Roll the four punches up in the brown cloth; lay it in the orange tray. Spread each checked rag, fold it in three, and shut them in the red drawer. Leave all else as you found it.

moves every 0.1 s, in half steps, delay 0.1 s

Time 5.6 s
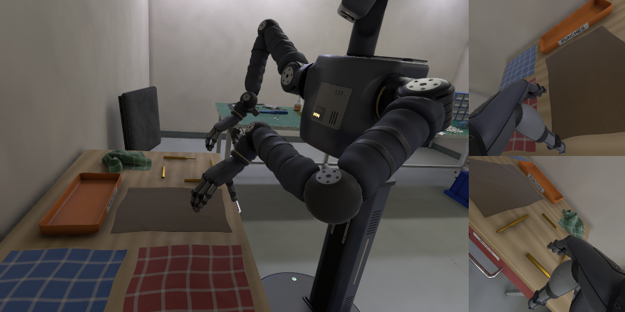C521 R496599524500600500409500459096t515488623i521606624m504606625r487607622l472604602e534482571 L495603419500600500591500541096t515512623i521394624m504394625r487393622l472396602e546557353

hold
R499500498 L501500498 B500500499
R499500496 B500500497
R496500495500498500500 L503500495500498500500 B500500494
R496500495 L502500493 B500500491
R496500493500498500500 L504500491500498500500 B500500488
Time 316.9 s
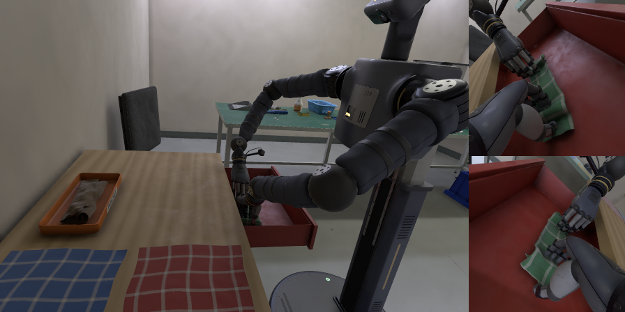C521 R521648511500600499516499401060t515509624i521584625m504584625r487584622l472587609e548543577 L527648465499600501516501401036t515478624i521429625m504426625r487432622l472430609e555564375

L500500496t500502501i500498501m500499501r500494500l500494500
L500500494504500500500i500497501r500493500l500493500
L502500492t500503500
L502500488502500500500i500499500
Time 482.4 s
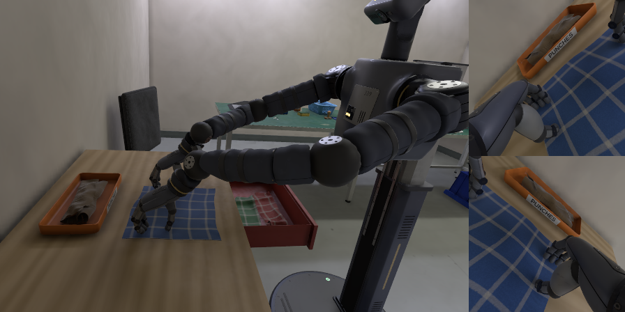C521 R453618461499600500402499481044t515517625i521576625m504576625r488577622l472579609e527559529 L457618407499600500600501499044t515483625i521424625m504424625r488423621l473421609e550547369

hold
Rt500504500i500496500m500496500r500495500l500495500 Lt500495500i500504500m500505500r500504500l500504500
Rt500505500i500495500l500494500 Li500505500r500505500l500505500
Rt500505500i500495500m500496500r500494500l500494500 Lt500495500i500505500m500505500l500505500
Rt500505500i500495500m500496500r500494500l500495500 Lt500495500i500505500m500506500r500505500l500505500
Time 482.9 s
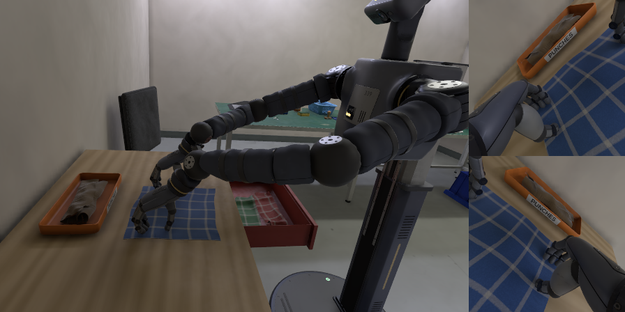C521 R453618461499600500402499481039t515520625i521573625m504573625r488574622l473575609e527559529 L457618407499600500600501499038t515481625i521427625m504427626r488426621l473425609e549547369

Rt500505500i500495500m500496501r500494500l500495500 Lt500495500i500505500m500505500r500505500l500505500
Rt500505500i500495500m500496501r500494500l500495500 Lt500495500i500505500m500506500r500505500l500505500
Rt500506500i500495500m500495500r500494500l500495500 Lt500495500i500505500m500506500r500505500l500505500
Rt500506500i500495500m500494500r500494500l500495500 Lt500494500i500505500m500506500r500505500l500505500
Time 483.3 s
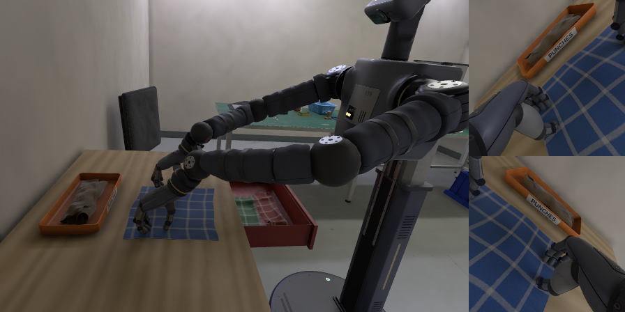C521 R453618461499600500402499481030t515524625i521568625m504569626r488568622l473570609e527559529 L457618407499600500600501499029t515477625i521432625m504433626r488431621l473430609e549547369

Rt500506500i500495500m500494500r500494500l500495500 Lt500494500i500505500m500506500r500505500l500505500
Rt500506500i500494500m500494500r500494500l500495500 Lt500494500i500506500m500506500r500505500l500505500
Rt500506500i500494500m500494500r500494500l500495500 Lt500494500i500506500m500506500r500505500l500505500
Rt500507500i500494500m500494500r500494500l500495500 Lt500493500i500506500m500506500r500505500l500505500
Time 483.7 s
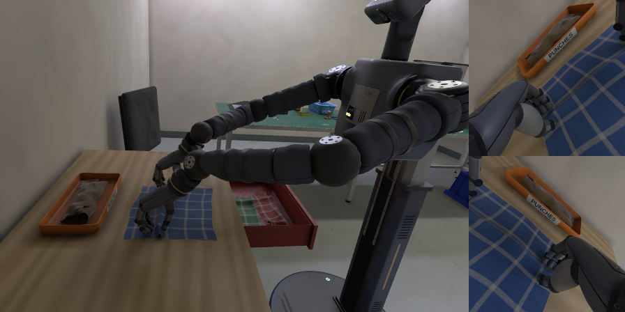C521 R453618461499600500402499481018t515529625i521562626m504563626r488560622l473564609e527559529 L457618407499600500600501499018t515472625i521438626m504440626r488437622l472436609e549547369

Rt500507500i500494500m500494500r500494500l500495500 Lt500493500i500506500m500506500r500505500l500505500
Rt500507499i500494499m500494499r500494499l500495500 Lt500493500i500506500m500506500r500505500l500505500
Rt500507499i500494499m500494499r500494499l500495500 Lt500493499i500506499m500506499r500505500l500505500
Rt500507499i500494499m500494499r500495500l500495500 Lt500492499i500507498m500506499r500505500l500505500
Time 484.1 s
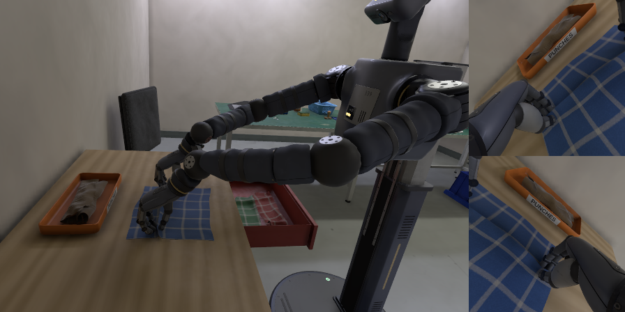C521 R453618461499600500402499481002t515537625i521554626m504555626r487552622l472557609e527559529 L457618407499600500600501499002t515464625i521446626m504448626r488444622l472443609e549547369

Rt500506500l500495500 Lt500492499r500505500l500505500
Rt500502499i500494499m500494499l500495500 Lt501490497m500502498r500506500l501505500
R500504502t501508498i499496499m501497499 Lt501484495i499508497m500504497
Rt501514495i499493497m501495497 Lt502480493i499511496m500506497
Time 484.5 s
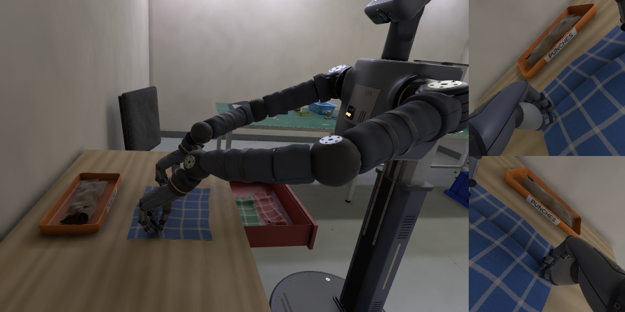C521 R453618461499600500402499481000t515538626i522552626m503552627r487547622l472551609e527559529 L457618407499600500600501499000t515463626i521448626m504450626r488450622l472449609e549547369

Rt502520493i498491496m501495497 Ll500501500
Rt502521493
hold
hold
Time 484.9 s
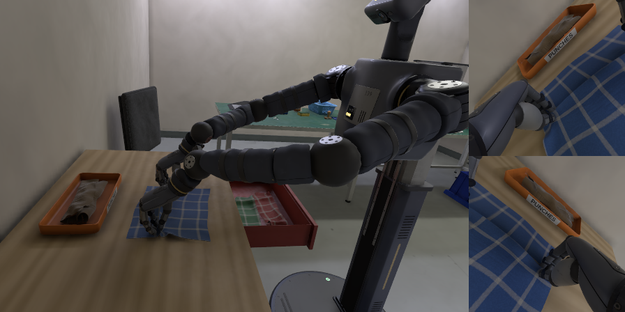C521 R453618461499600500402499481000t515538625i521552626m504552626r487547622l472549609e527559529 L457618407499600500600501499000t515462626i521449626m503450626r488453622l473451609e549547369

hold
hold
hold
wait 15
R502492500500500502500 L502492498500500502500
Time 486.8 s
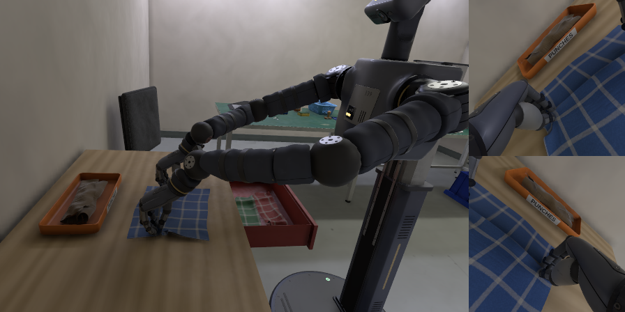C521 R453618461499600500402499481000t515539625i521552626m504553626r487547622l472549609e527559529 L457618407499600500600501499000t515462625i522449626m503451626r488453622l472451609e550547369

R506480502 L506480498
R508472502498500504500 L508472500500500504500e509484478
R514472500498500508500 L512472500500500508500e509484476
R518476500500500510500 L516476500500500508500e515488472
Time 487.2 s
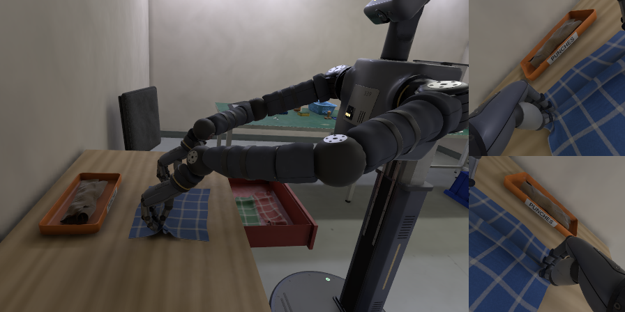C521 R454614461496600499402496481000t515539625i521552626m504553627r487547622l472549609e527558532 L458614407496600500600504499000t516462625i522449626m503452626r488453622l472451609e550545366

R520480503500500508500 L518478500502500508500e515492472
R522482503498500510500e505498526 L522480501502500510500
R528482503496500512500 L528482501500500514500
R534482503498500516500 L536484501500500516500
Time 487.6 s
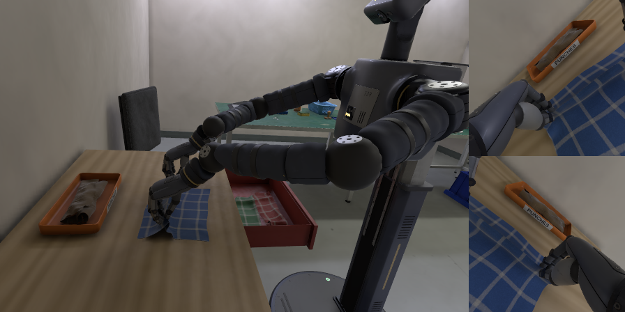C521 R459609461488599498403488481000t515539625i521552626m504553627r487547622l472549609e528558537 L462609407488599500599512499000t515462625i522448626m503452626r488453622l472451609e554543360

R536486503498500516500 L536486503500500516500
R522492501498500510500 L522492501500500510500
R508498500
hold
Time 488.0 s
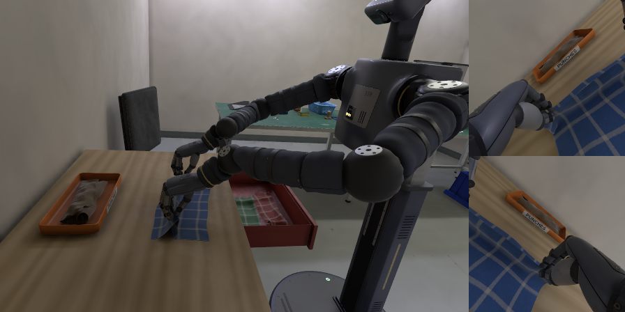C521 R464606461479598496404479481000t515539625i521552626m504553627r487547622l472549609e531560542 L468606407479598500598521499000t515462625i522448626m503452626r488453622l472451609e560545353

hold
hold
L502498500
hold
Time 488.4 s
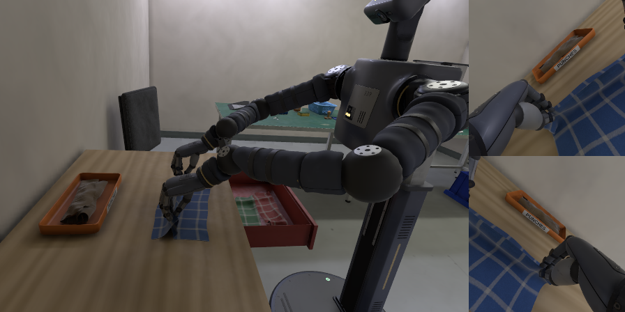C521 R464607462480598496404479481000t515539625i521552626m504553627r487547622l472549609e531560542 L468607407480598500598520499000t515462625i522448626m503452626r488453622l472451609e560545353

hold
R516498502498500508500 L518498500500500508500
R536496503498500516500 L536496501502500516500
R546498503497500520500 L544498501501500520500
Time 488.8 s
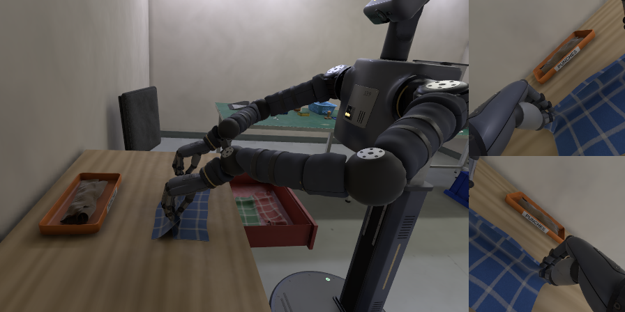C521 R465606462477597495405477481000t515539625i521552626m504553627r487547622l472549609e532561543 L469606407477597500597523499000t515462625i522448626m503452626r488453622l472451609e561546352

R542498503495500520500e519516523 L542498501499500520500
R538502503496500518500 L538502503499500520500
R536506503498500518500 L534504503499500520500e532522485
R536510503498500518500 L532508501500500518500
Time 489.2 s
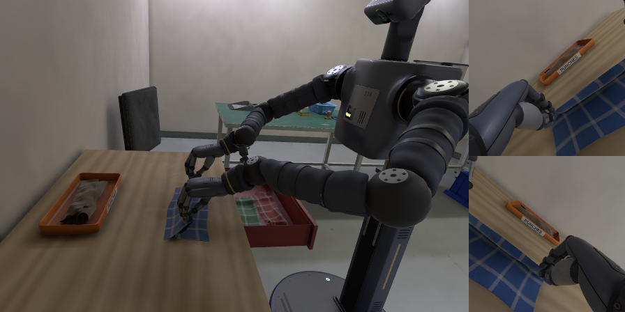C521 R474606462463593493409463482000t515539625i521552626m504553626r487547622l472549609e537565548 L478606408463593500593537499000t516461625i522448626m503452626r488453622l472451609e569552347

R534510501496500518500 L532512501502500518500
R530512503496500516500 L530514501502500518500
R526514503498500516500 L526514501500500516500
R522518503498500514500 L522516501500500514500
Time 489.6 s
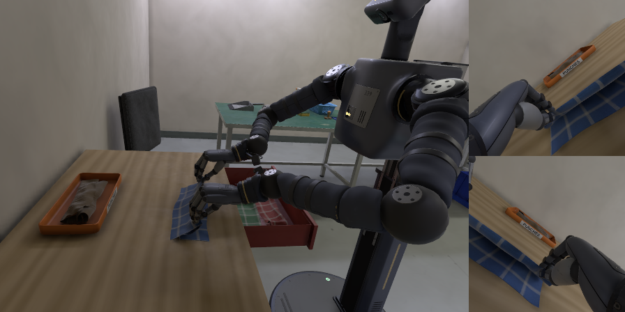C521 R481608463450586490415449483000t515539625i521552626m504553626r487547622l472549609e542570551 L485608408449586500586551500000t516461625i522448626m503452626r488453622l472451609e576558345

R518516500498500512500 L518516500500500512500
R512510500 L512510500
hold
hold
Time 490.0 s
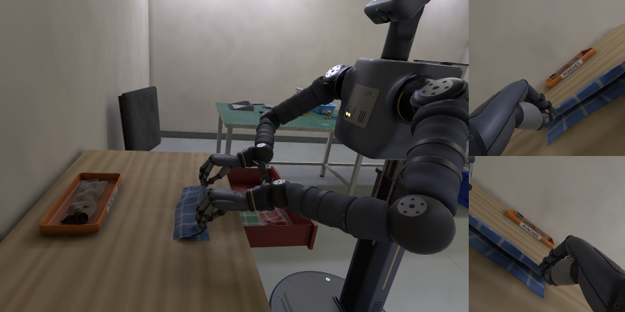C521 R484611463444582489419443484000t515539625i521552626m504553626r487547622l472549609e546573551 L488610408443582500582557499000t516461625i522448626m503452626r488453622l472451609e580562344

hold
R508504502498500506500 L508506500500500506500
R518510502498500510500 L514510500500500510500
R518514502498500510500 L516512500502500510500
R512512502498500508500 L512512500500500508500
